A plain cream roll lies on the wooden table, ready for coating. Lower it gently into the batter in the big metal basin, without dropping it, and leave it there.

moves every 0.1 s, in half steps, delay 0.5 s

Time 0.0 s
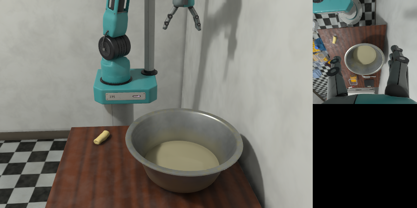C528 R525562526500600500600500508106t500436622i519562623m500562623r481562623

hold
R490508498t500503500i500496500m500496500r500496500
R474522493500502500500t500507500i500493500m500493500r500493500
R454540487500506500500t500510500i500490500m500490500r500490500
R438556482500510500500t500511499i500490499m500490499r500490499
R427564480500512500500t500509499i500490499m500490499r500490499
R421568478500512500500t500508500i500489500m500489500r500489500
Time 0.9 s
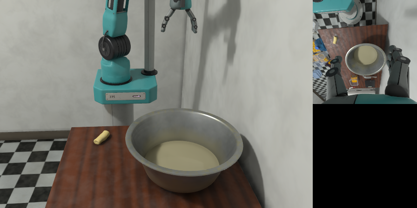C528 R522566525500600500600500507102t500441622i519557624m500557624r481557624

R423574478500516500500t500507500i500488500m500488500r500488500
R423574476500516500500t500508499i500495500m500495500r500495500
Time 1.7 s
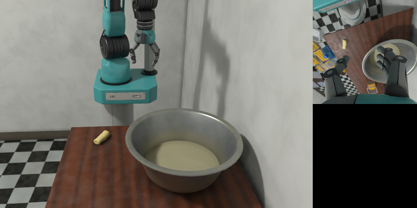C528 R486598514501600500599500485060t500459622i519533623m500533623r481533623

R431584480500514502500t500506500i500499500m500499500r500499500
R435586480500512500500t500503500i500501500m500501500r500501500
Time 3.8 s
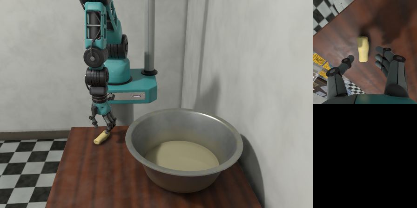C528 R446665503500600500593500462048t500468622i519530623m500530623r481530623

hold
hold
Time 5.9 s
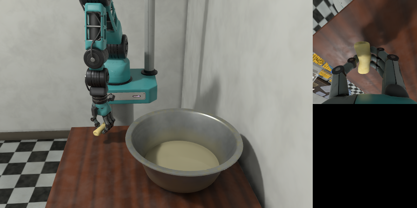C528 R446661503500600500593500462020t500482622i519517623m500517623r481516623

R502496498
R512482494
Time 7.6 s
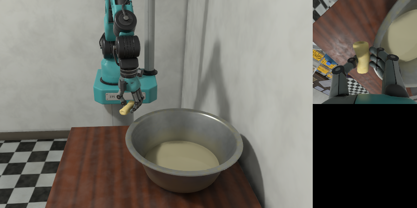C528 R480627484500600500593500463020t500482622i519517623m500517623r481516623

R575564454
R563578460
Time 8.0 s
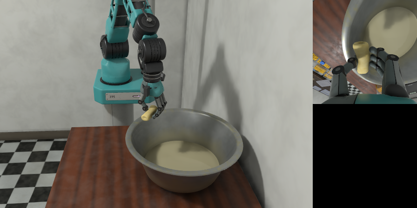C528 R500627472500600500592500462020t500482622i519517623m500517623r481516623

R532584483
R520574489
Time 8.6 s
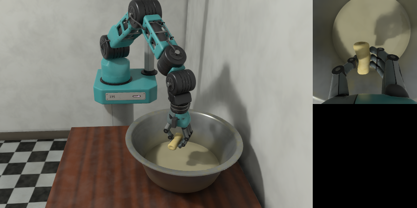C528 R523653459500600500593500462020t500482622i519517623m500517623r481516623

R500524500
R500520500
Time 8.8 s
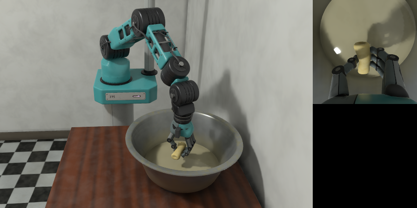C528 R525660458500600500593500462020t500482622i519517623m500517623r481516623

R500510500
hold
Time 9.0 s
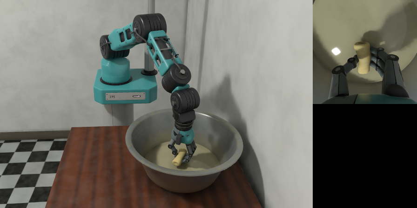C528 R525664458500600500593500462020t500482622i519517623m500517623r481516623

R500500500
hold
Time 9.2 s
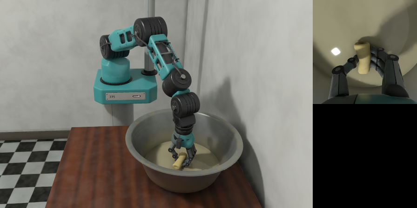C528 R525667458500600500593500462020t500482622i519517623m500517623r481516623

Rm500498500
Rt500498500i500502500m500502500r500503500
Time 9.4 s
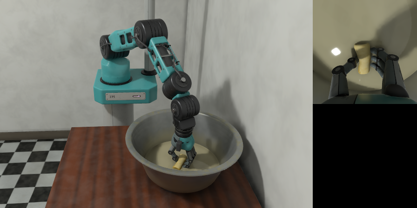C528 R525670458500600500593500462020t500482622i519517623m500517623r481516623

Rt500491500i500509500m500509500r500510500
Rt500487500i500513500m500513500r500514500
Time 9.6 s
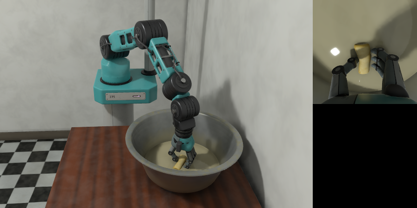C528 R525670458500600500593500462020t500482622i519517623m500517623r481516623

Rt500487500i500512500m500512500r500512500
Rt500491500m500507500
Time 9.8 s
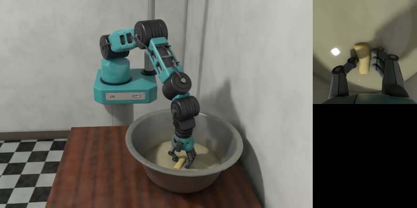C528 R525670458500600500593500462020t500482622i519517623m500517623r481516623

Rt500495500
Rt500498500i500501500
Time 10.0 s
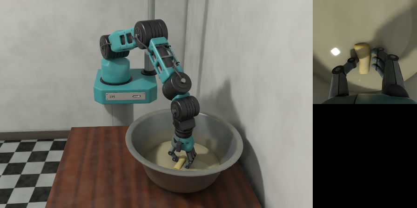C528 R525670458500600500593500462023t500481622i519518623m500518623r481517623

R500498500
R500482500
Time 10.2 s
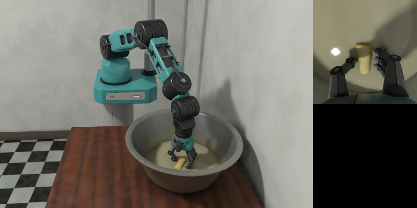C528 R525670458500600500593500462033t500476622i519523623m500524623r481523623

R500462500
R500436500
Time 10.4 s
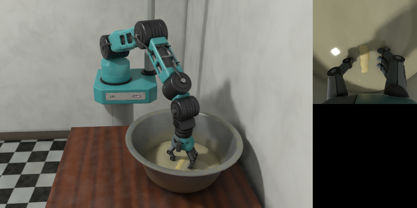C528 R525670458500600500593500462046t500470622i519530623m500530624r481529623

R500416500
R500400500
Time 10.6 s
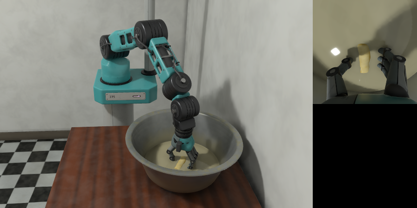C528 R525670458500600500593500462048t500468622i519531623m500530623r481530623

R500394500
R498392500
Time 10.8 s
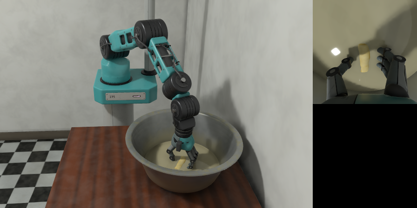C528 R525669458500600500593500462048t500468622i519531623m500530623r481531623

R498392500
R500396500
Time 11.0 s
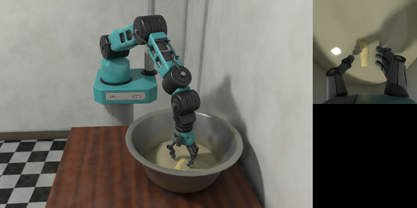C528 R525662458500600500593500462048t500468622i519531623m500530623r481531623

R500406500
R500428500
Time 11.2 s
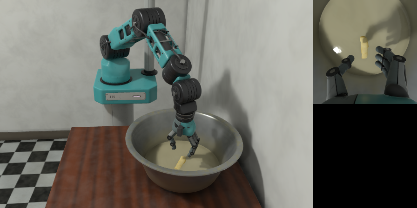C528 R526649458500600500593500462048t500468622i519531623m500530623r481531623

R498450500500500502500
R500476500
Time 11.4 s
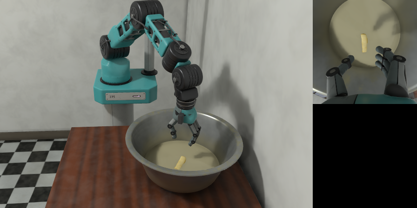C528 R525640458500600500593500462048t500468622i519531623m500530623r481531623

R500492500
hold
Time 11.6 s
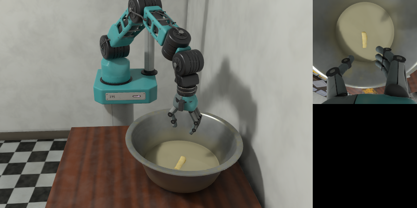C528 R526626458501600500592499462048t500468622i519531623m500530623r481531623

hold
hold
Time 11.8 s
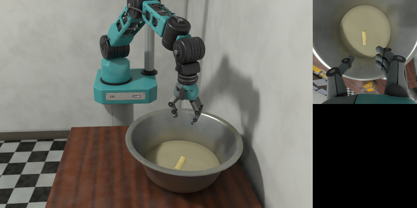C528 R526619458500600500592500462048t500468622i519531623m500530623r481531623

hold
hold
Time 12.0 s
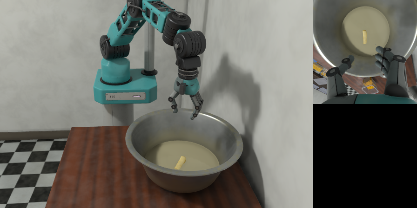C528 R525617458500600500592500462048t500468622i519531623m500530623r481531623

hold
hold
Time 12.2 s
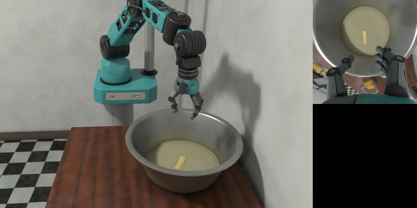C528 R525617458500600500592500462048t500468622i519531623m500530623r481531623

hold
hold
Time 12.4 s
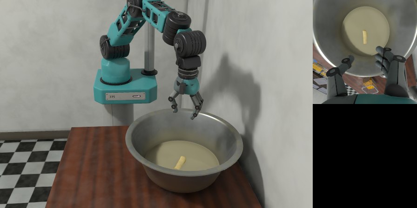C528 R525617458500600500592500462048t500468622i519531623m500530623r481531623

hold
hold
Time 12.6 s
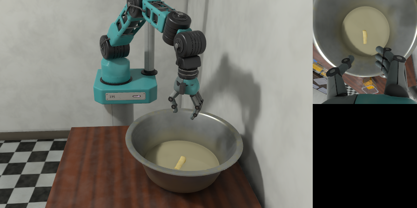C528 R525617458500600500592500462048t500468622i519531623m500530623r481531623

hold
hold
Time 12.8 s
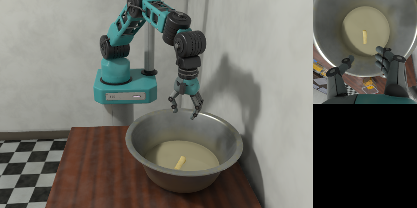C528 R525617458500600500592500462048t500468622i519531623m500530623r481531623

hold
hold
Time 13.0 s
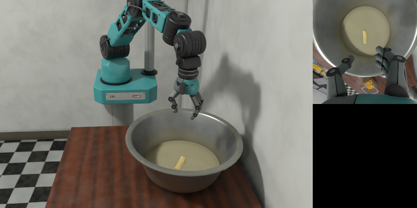C528 R525617458500600500592500462048t500468622i519531623m500530623r481531623

hold
hold
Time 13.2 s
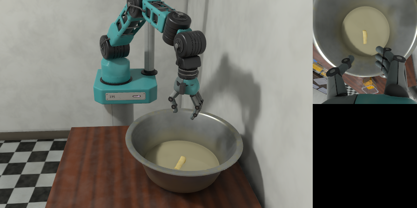C528 R525617458500600500592500462048t500468622i519531623m500530623r481531623

hold
hold
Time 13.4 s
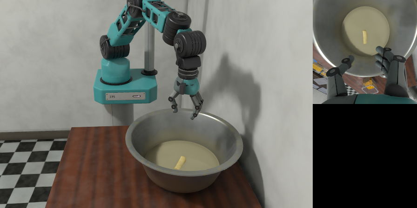C528 R525617458500600500592500462048t500468622i519531623m500530623r481531623

done
